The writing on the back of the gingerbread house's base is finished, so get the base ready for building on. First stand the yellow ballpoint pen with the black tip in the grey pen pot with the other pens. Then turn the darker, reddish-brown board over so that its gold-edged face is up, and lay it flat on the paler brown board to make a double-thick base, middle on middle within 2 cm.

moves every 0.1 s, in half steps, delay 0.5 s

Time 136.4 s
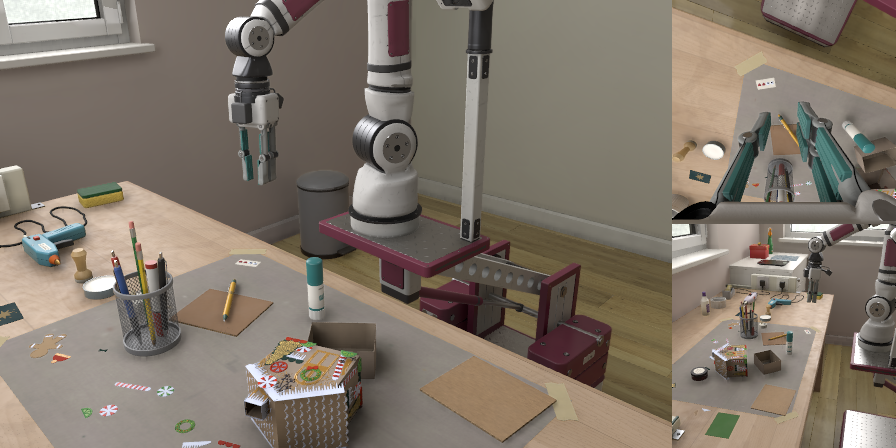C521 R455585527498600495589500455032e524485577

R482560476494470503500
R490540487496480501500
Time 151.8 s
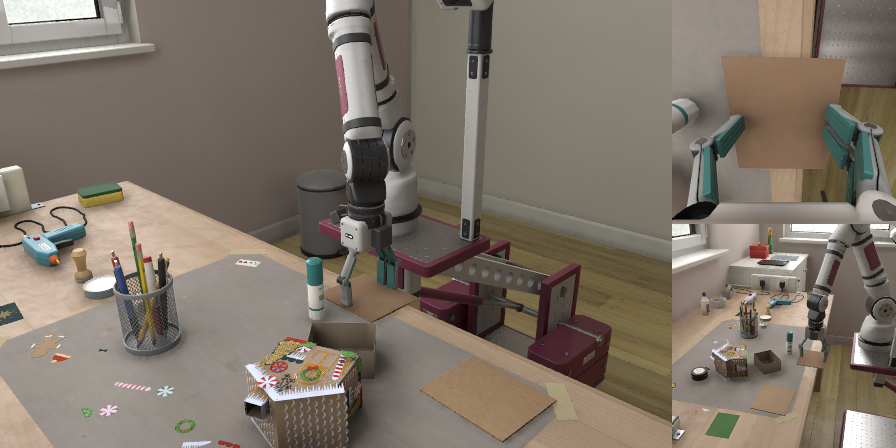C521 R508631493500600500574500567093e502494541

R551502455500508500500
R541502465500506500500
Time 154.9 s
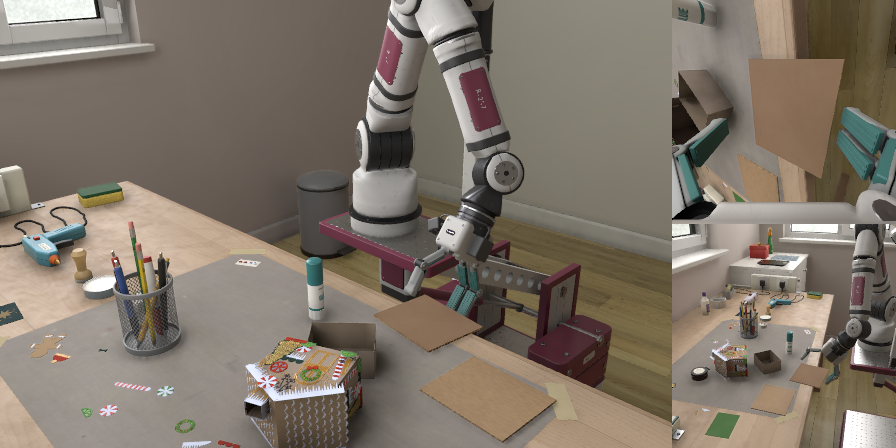C521 R534628474449578464564562545120e534500527

R503492506486500520500
R501496504493500510500
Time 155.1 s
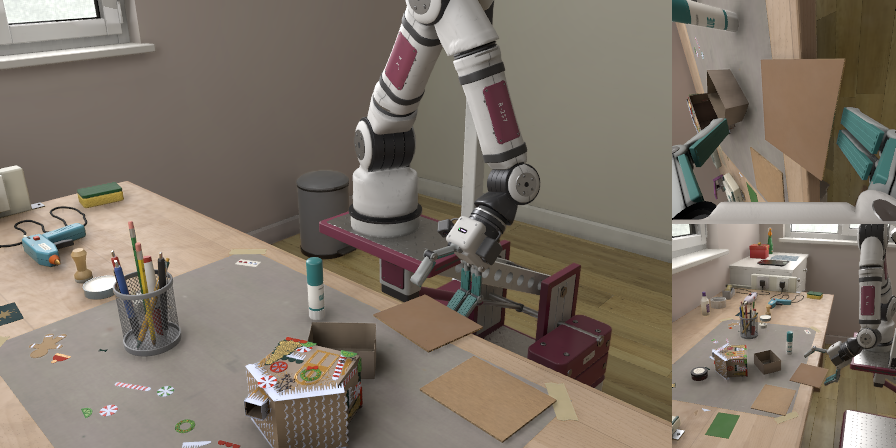C521 R535626474438565456553576537120e541504523

R500496503499500504500
hold
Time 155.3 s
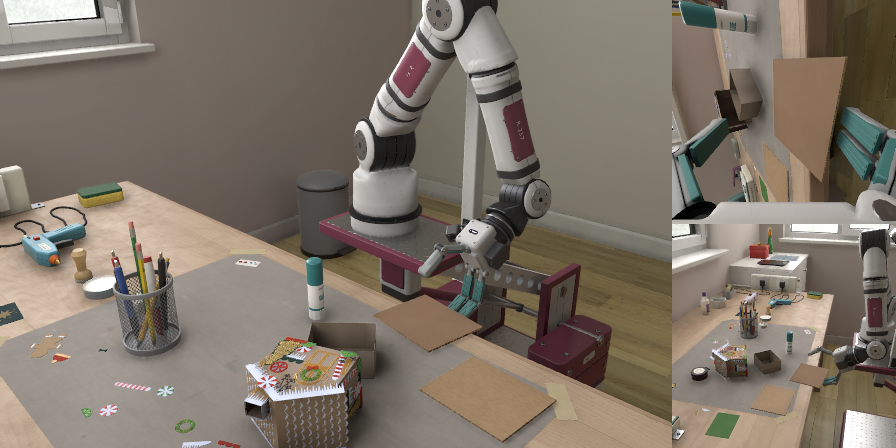C521 R537626475429550450541586529120e548510518

hold
R500498503
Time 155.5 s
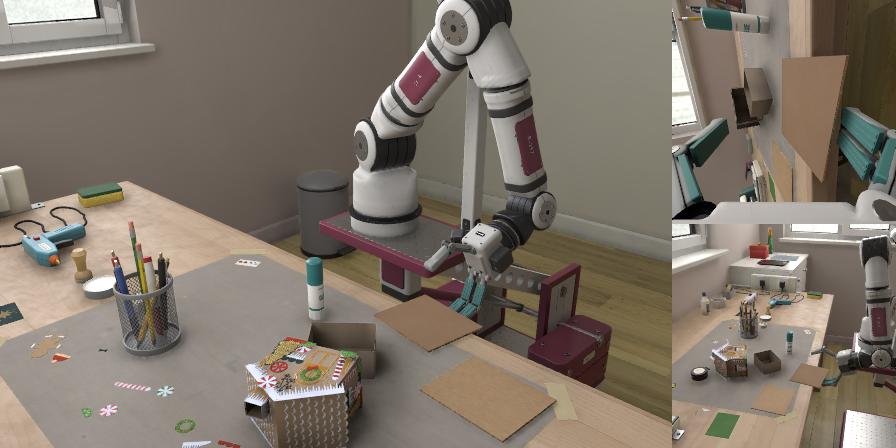C521 R537625475425540447533592523120e553516514

hold
hold
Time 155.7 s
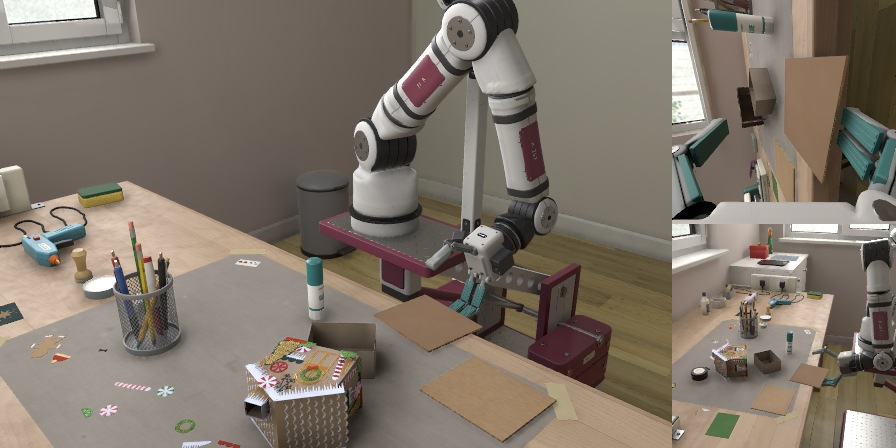C521 R537625475424537446530593521120e556518513

R499498501
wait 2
R500498503500500500460
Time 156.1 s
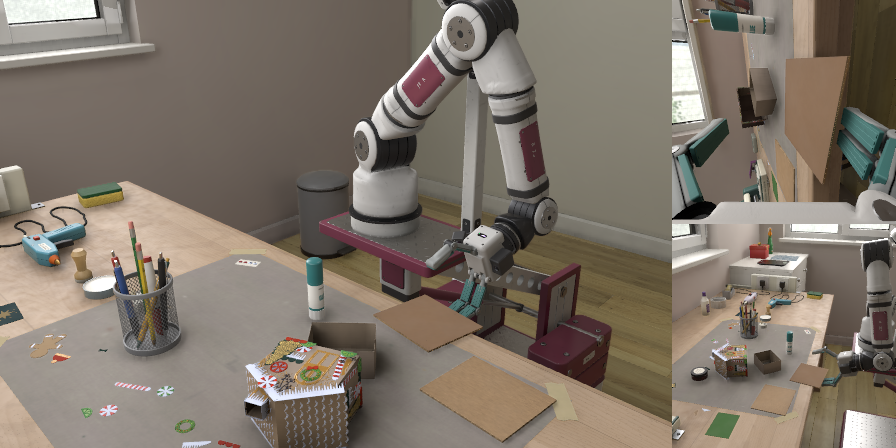C521 R537625475424536446530593521120e556518513

R500494503499500501460
R500492506499500501460
R500494506500500500460
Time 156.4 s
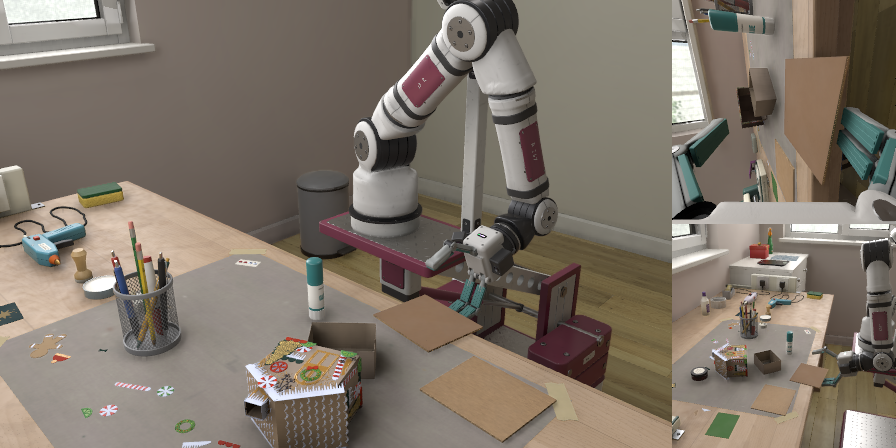C521 R537625475424537446530593521120e556518513

R500496503500500500460
R500496500500500500460
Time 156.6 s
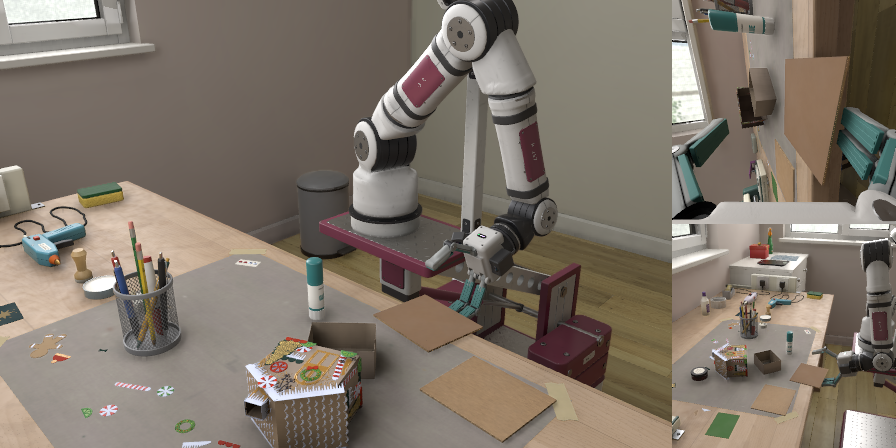C521 R537625475424537446530593521120e556518513

R501496501500500500460
R500496503500500500478
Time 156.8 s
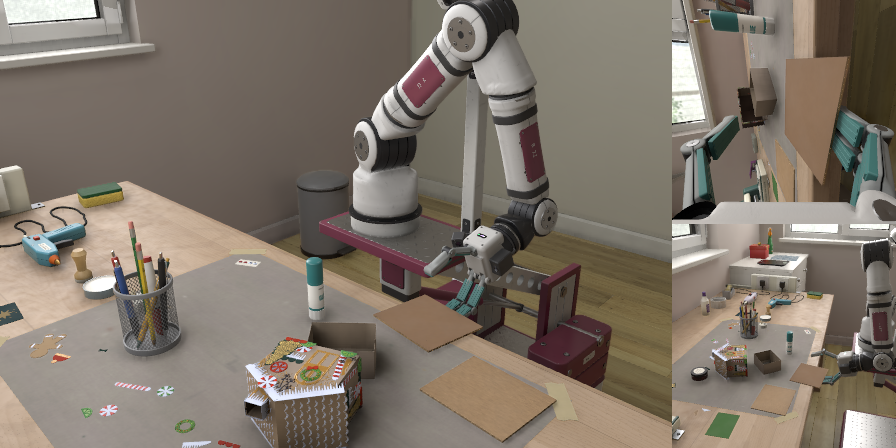C521 R537625475424536446529593521090e556518513

hold
hold
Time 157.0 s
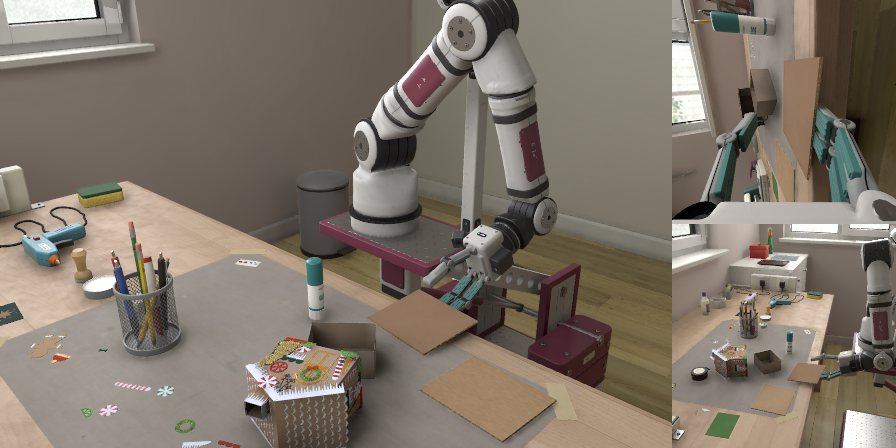C521 R537624476424536446529593521063e556518513

hold
hold
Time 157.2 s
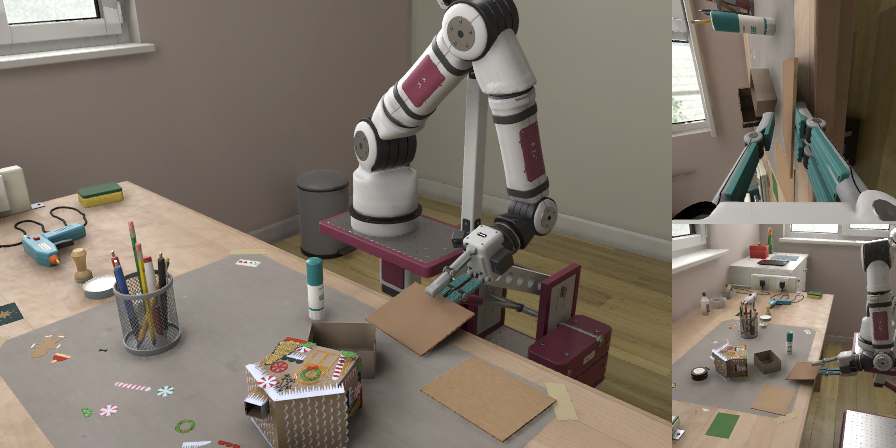C521 R537624475424536446529593521019e556518513

hold
R501494501
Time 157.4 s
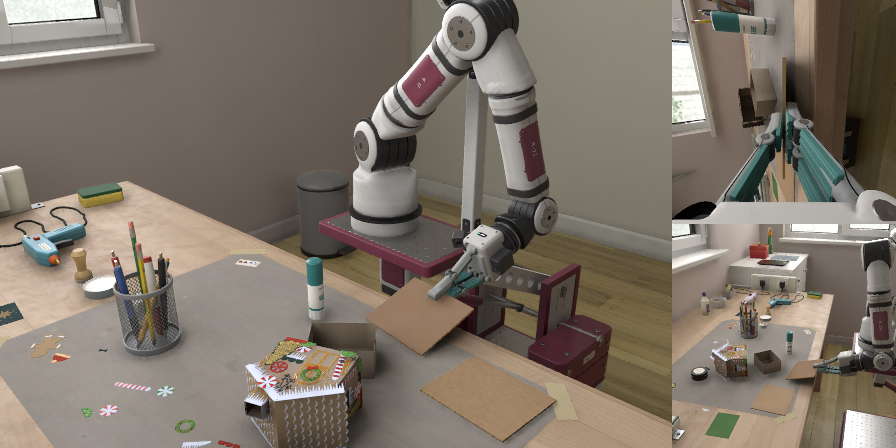C521 R537624476424536446529593521002e556518513

hold
R500496503
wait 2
R500484500504498504500
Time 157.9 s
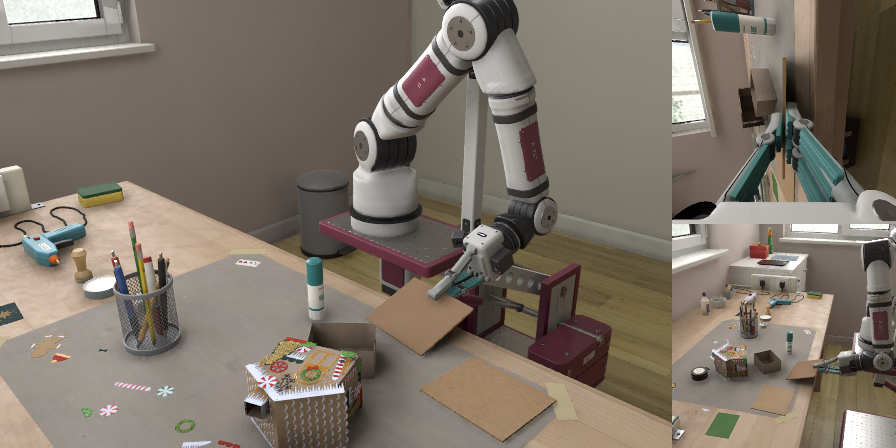C521 R537624476424536446529593521002e556518513

R501470496513494507500e477480508
R503454492528486514500e462466518
R503444486541480522500
R504442479552474527500e455458531
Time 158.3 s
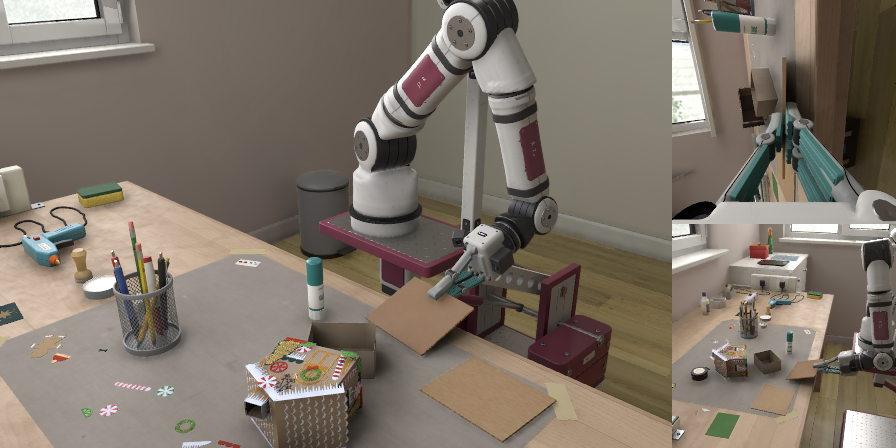C521 R537624476424536446529593521002e556518514

R507444470559468532500e455464528
R507452465561464533500e470470529
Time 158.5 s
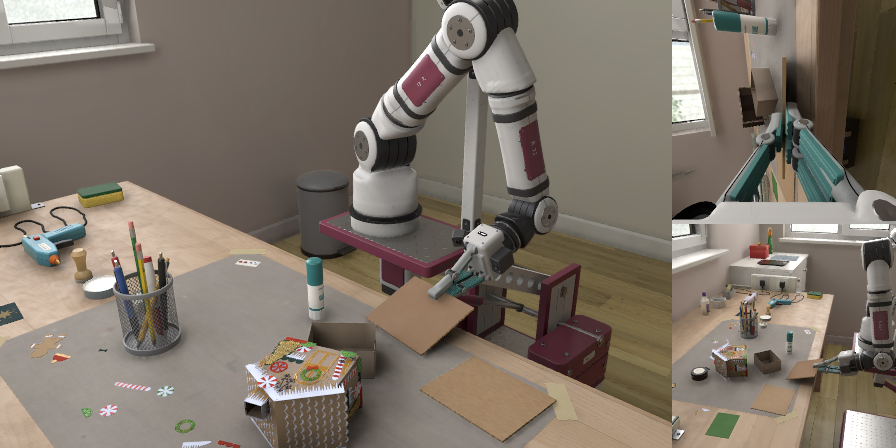C521 R537623475424536446528593522002e556517514

R512458460561464533500e480476525
R513464456561462533500
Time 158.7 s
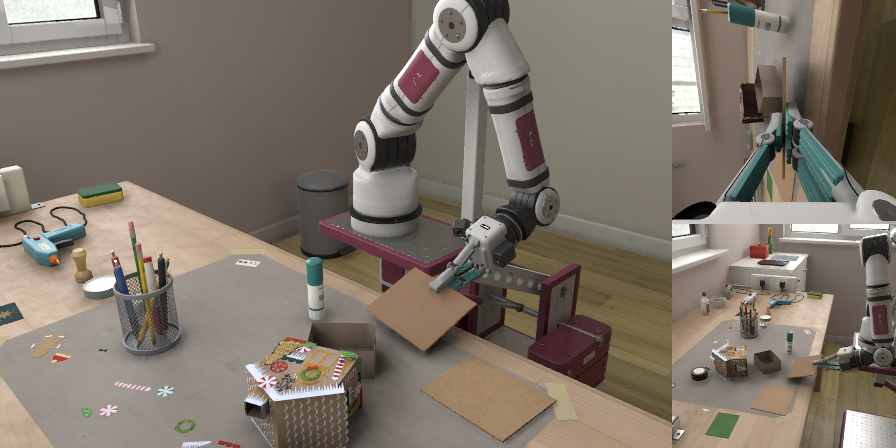C521 R538619474424538446522592533002e551513516

R512470452561460533500
R513474448561458533500
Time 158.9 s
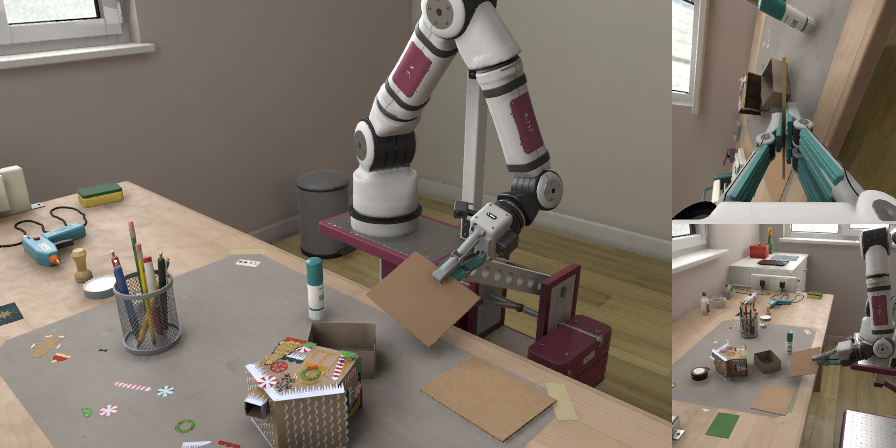C521 R538612472426541447509585552002e547508520

R516476445561456533500
R515482446559454532500
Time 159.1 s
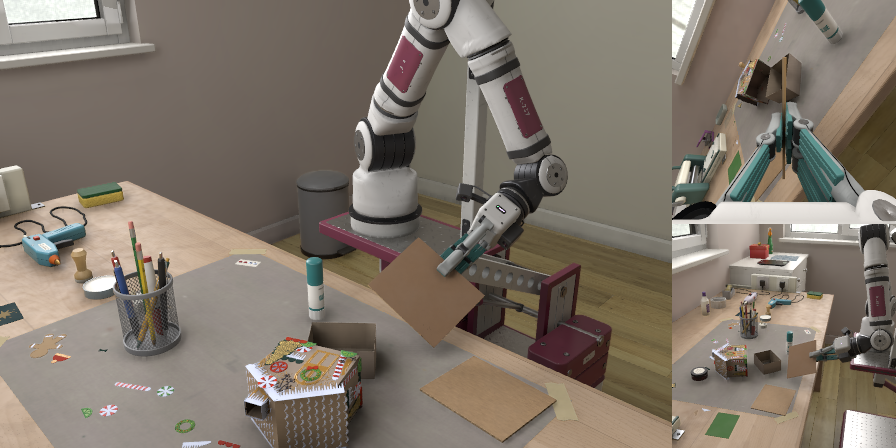C521 R539607467427544447491571570002e543505523

R513486445561452533500
R515490444559450534500
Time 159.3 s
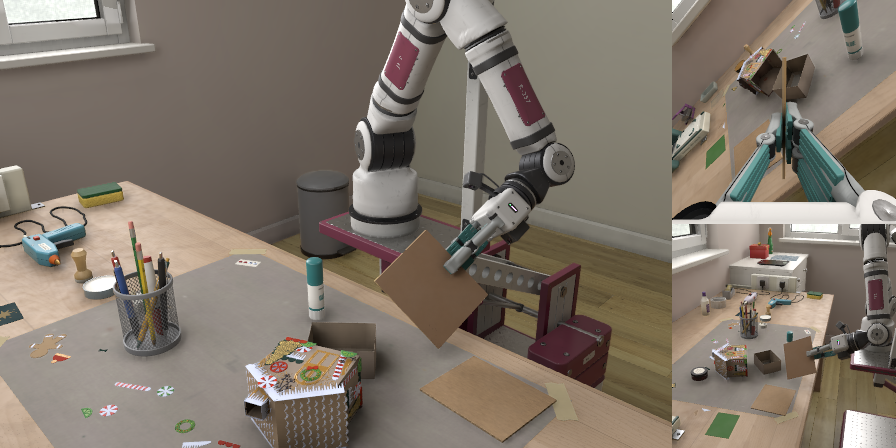C521 R540604462429547448473550582002e541503525

R515494444559448534500
R515500449558446533500
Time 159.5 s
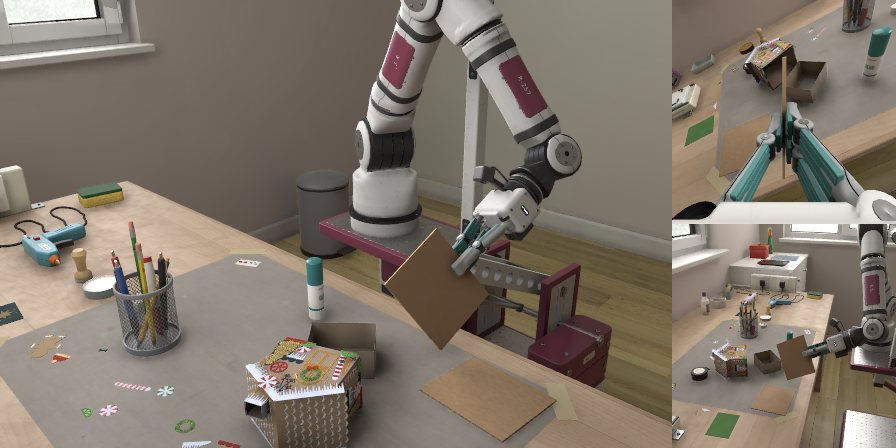C521 R542601456431551448455526585002e538503524

R513504451561444533500
R512508458558442533500
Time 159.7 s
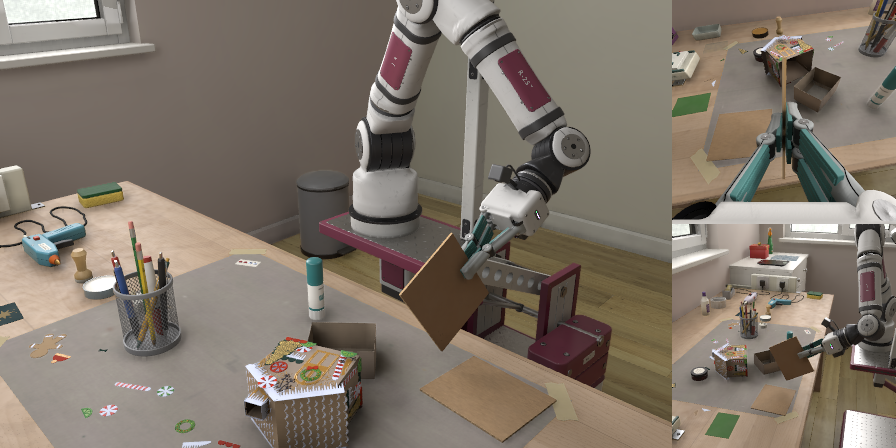C521 R543599450433554449439500580002e537503523

R509514463558440533500
R510518470555442530500
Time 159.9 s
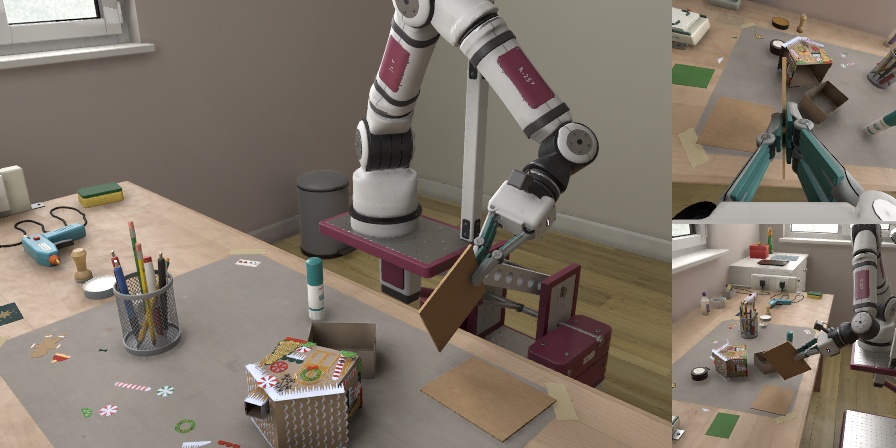C521 R545598443435558450428474564002e535505520

R506520477548448526500
R504516487534460520500
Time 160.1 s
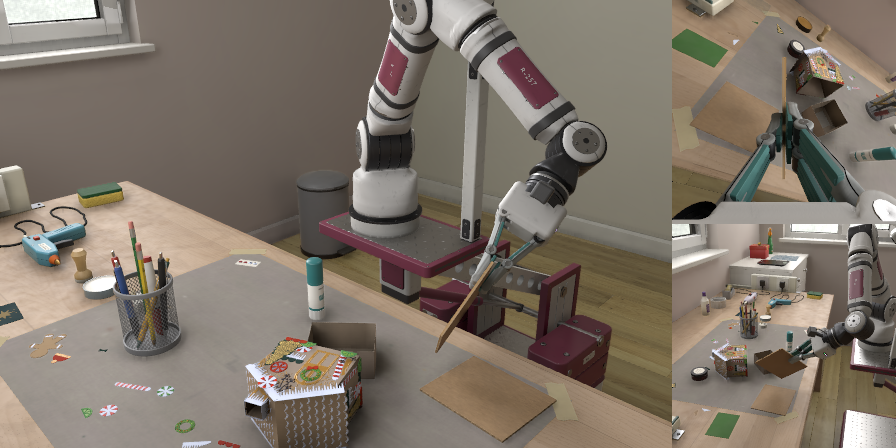C521 R546599437438561451422453541002e534507517

R503510497520476511500
R500502500508490506500
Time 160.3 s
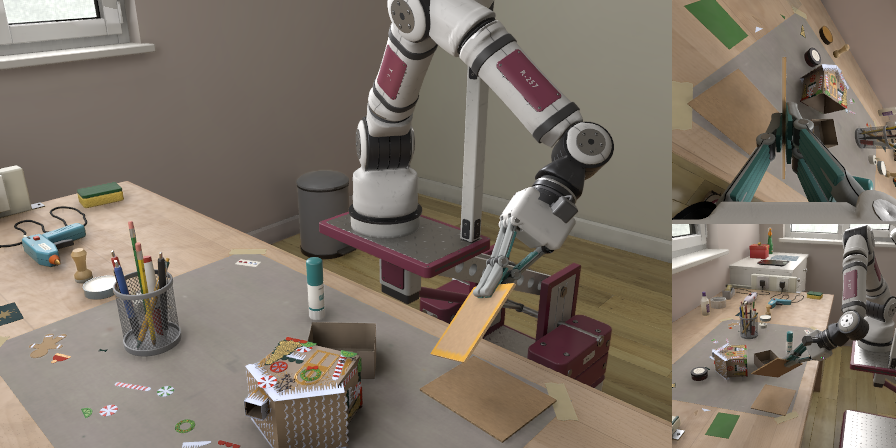C521 R547600433440564452422441519002e533510514

hold
hold
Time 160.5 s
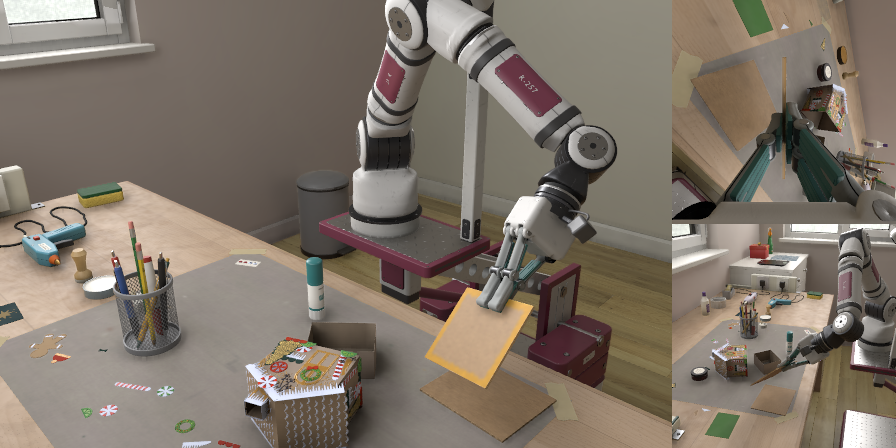C521 R548603428443568454432429481002e532513511

R500496503500500500500
hold
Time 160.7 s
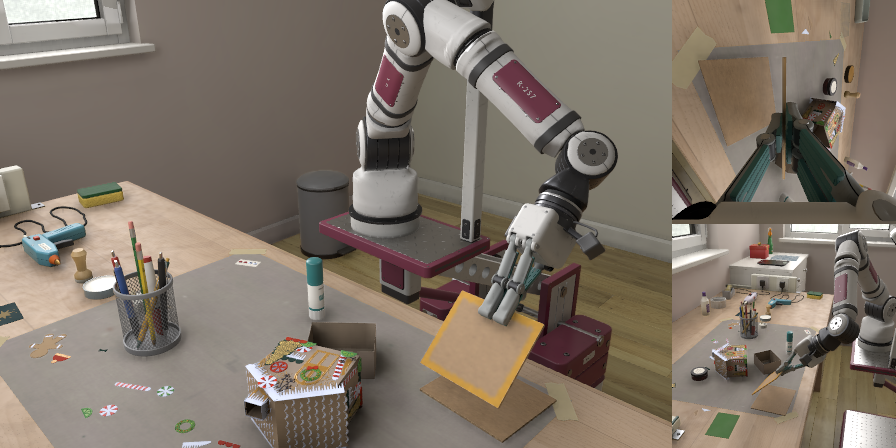C521 R549605426445570454442429461002e531514509

hold
R501502501
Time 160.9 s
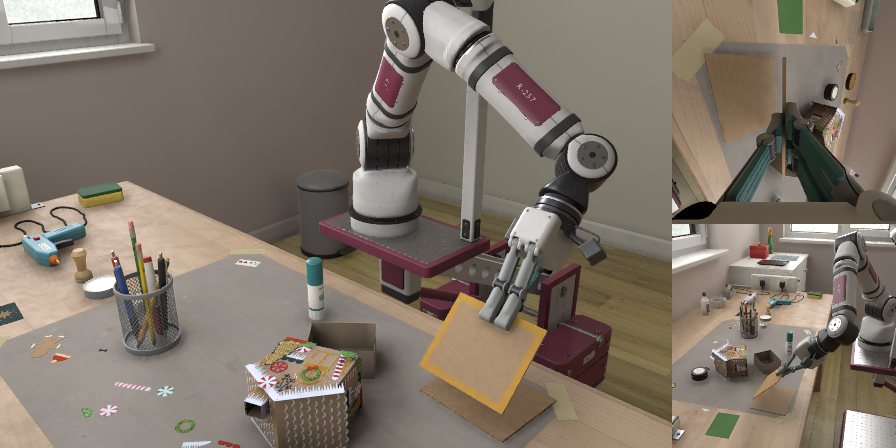C521 R549606426445570455445429456002e531515508

R501512499500498500500
R503522497
R503526497
R503518500
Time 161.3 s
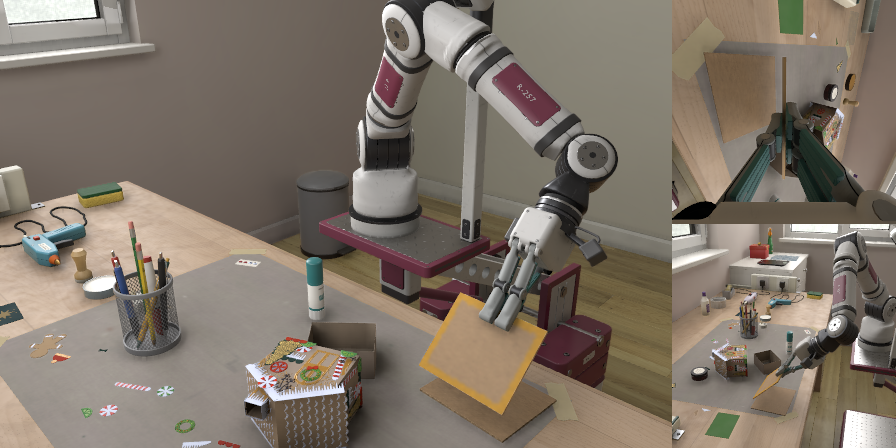C521 R549606426445570455446429455002e531515508

R501508501
hold
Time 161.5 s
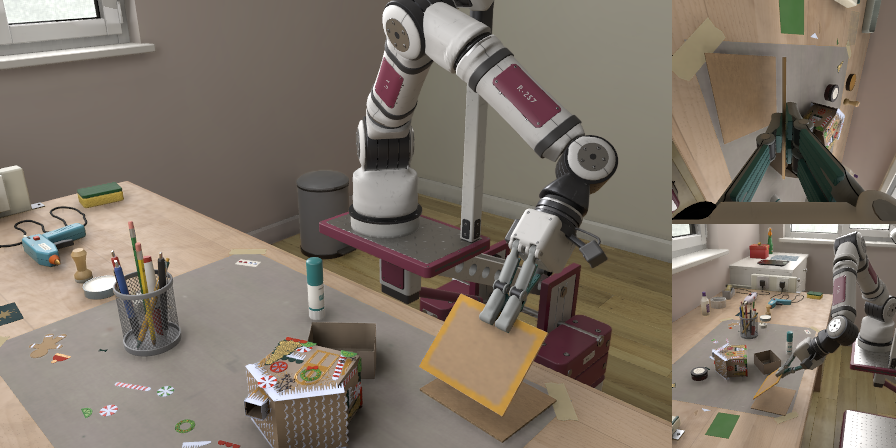C521 R549607426445570455446429455002e531515508

R500496503501500499500
hold
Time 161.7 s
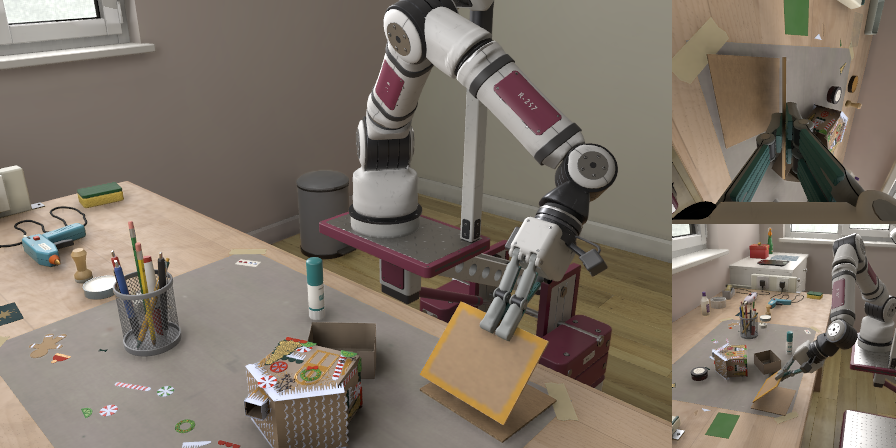C521 R549610425445570455446429455002e531517507

hold
R500498503499500501524
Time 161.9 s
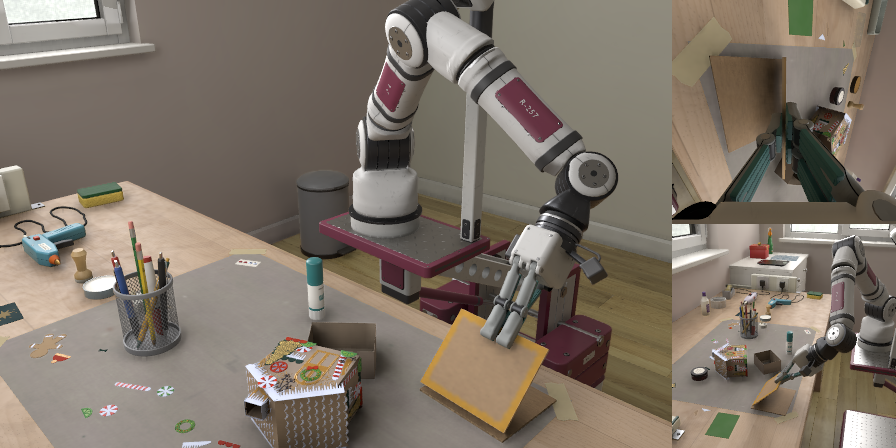C521 R550612425445570455446429455002e532518505

R503502506
R508512509
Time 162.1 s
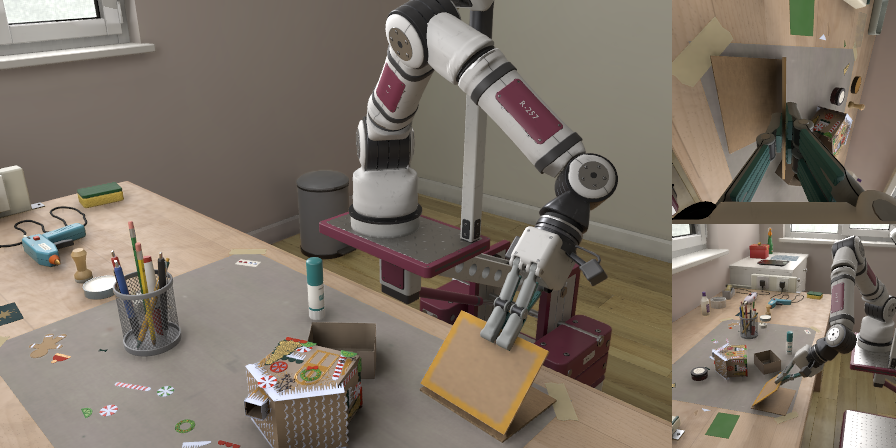C521 R550613425446571455446429455002e532518505

R513522513
R515532516
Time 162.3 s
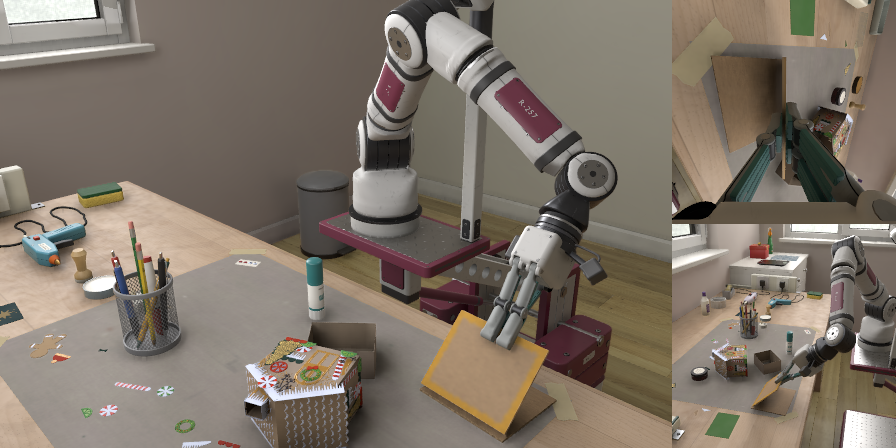C521 R550612425446571455446430454002e532518505

R517532517
R517530517
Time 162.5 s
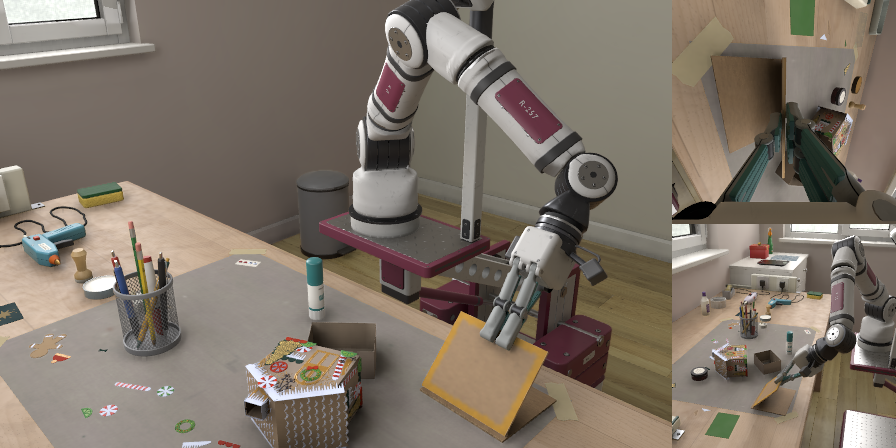C521 R550613425446571455446429454014e532518505

R515522516
R514516514
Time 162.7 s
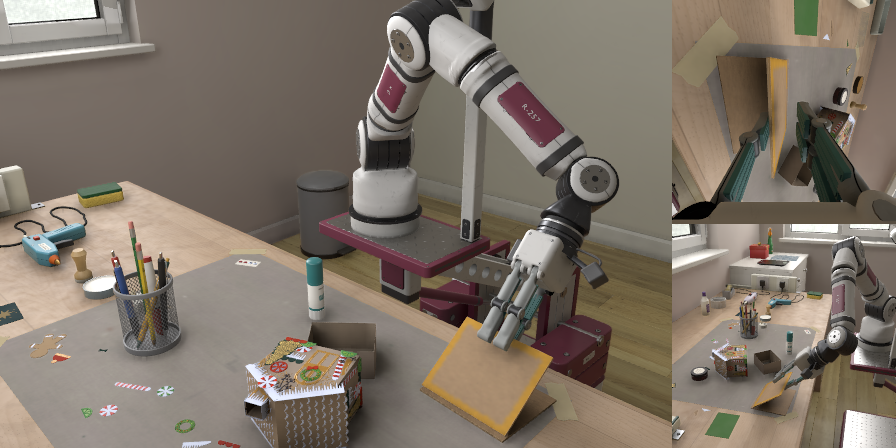C521 R551615426446571455446429455030e533519505

R514514514e506512492
R515510516
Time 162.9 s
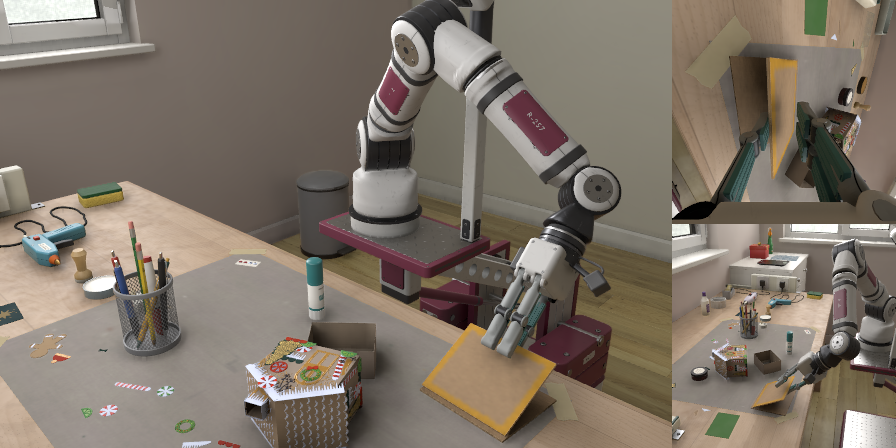C521 R553619427446571455446429455030e534521504

R515502516
R517488514
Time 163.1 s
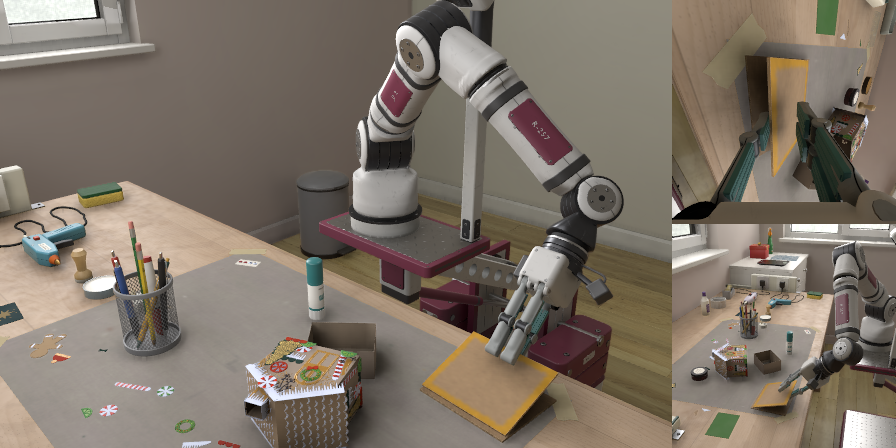C521 R554623429446571455446429454030e536522502

R513476513
R507474510
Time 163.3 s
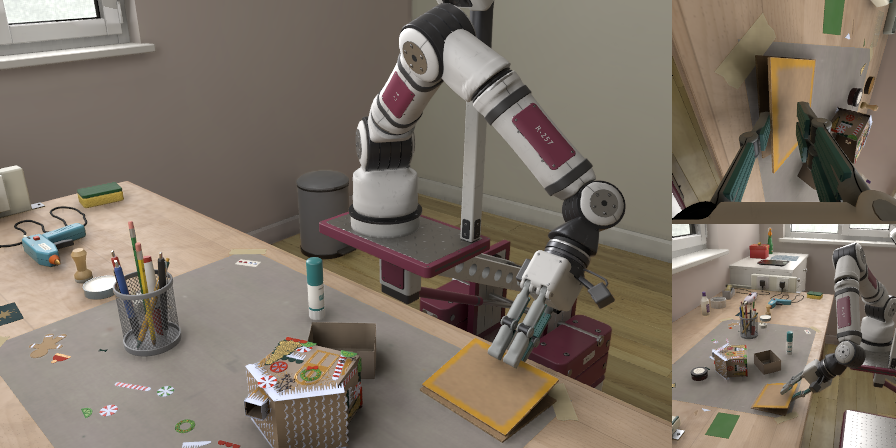C521 R556625430446570455446429455030e537523502

R503478506
R501486504
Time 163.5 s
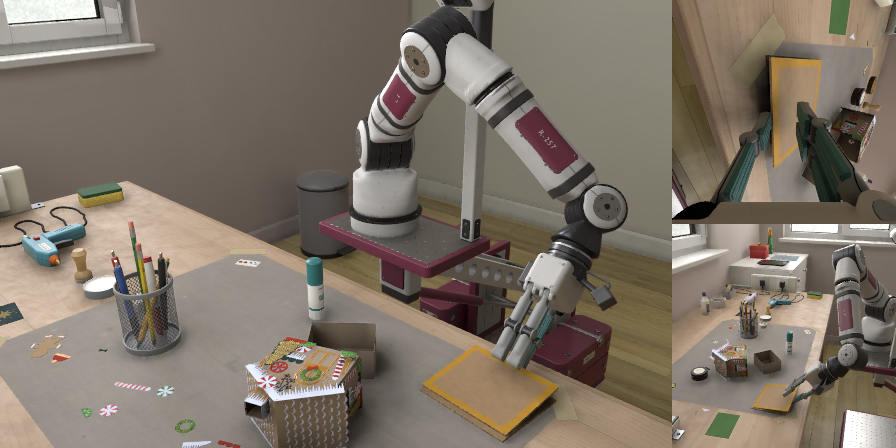C521 R558626432446571455446429455030e538524501

hold
hold
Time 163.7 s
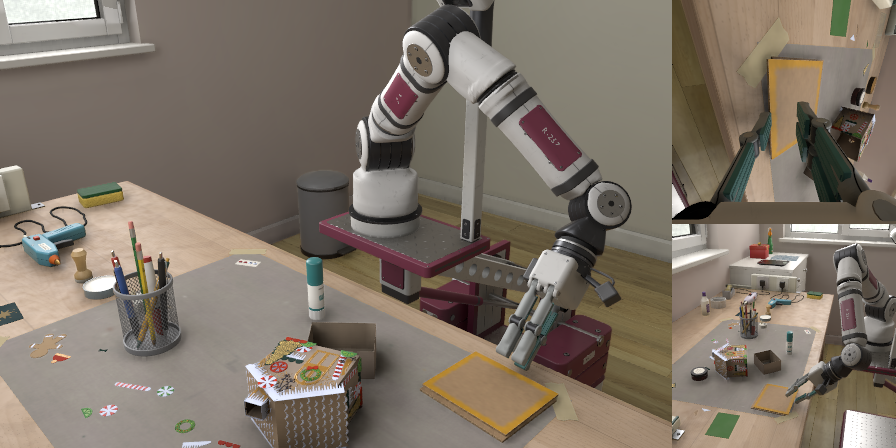C521 R559625433446571454446429455030e539524502

hold
R506480506500500500535
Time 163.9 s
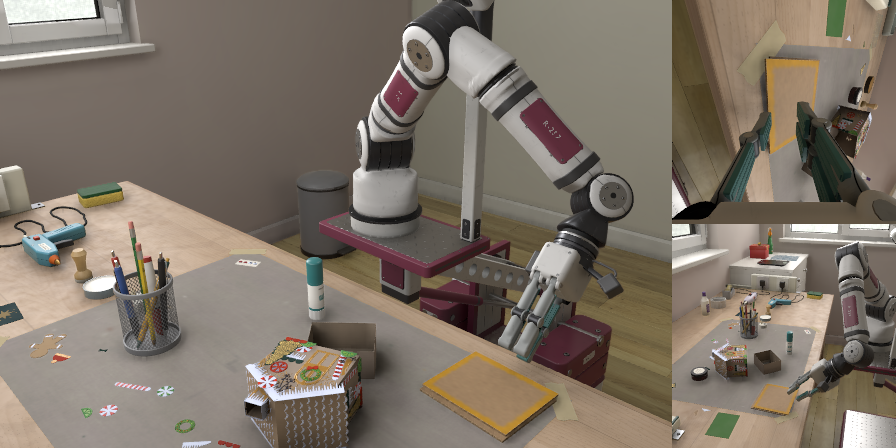C521 R560622434446571454446429455030e539522503

R511462511
R518438519499500499500
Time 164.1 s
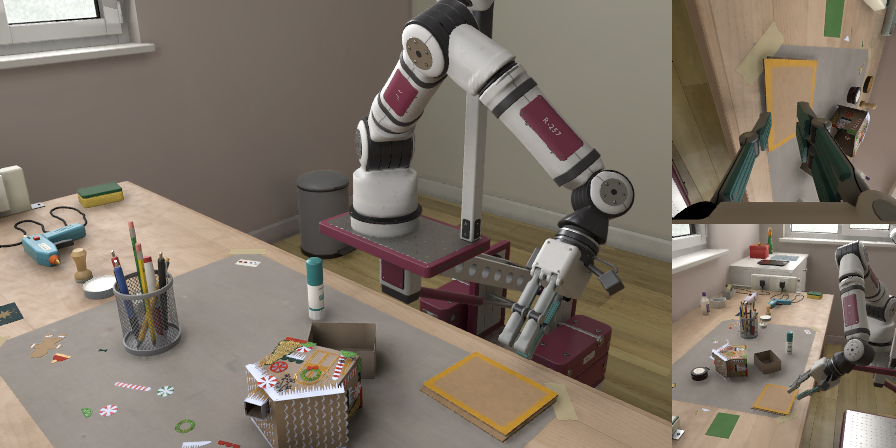C521 R560621434446571455446429455030e539522503

R522424523
R521432521
R515454516
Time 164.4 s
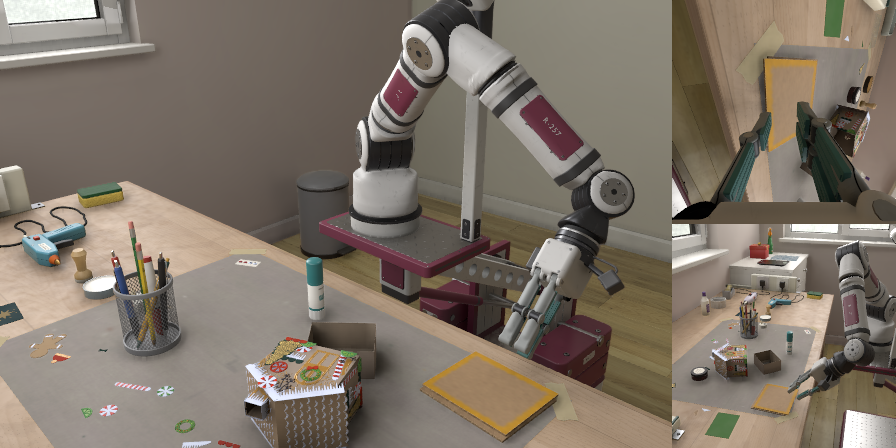C521 R560621434446571455446429455030e539522503

R507476507
hold
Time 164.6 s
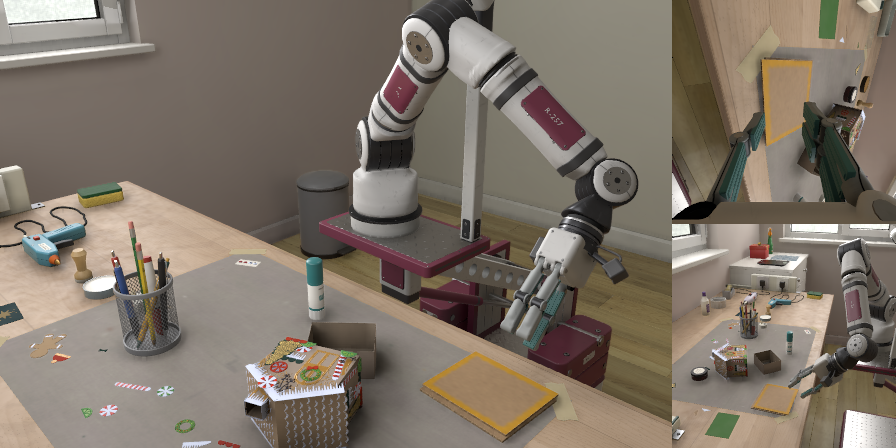C521 R562616435446571455446429454057e539520505

hold
hold
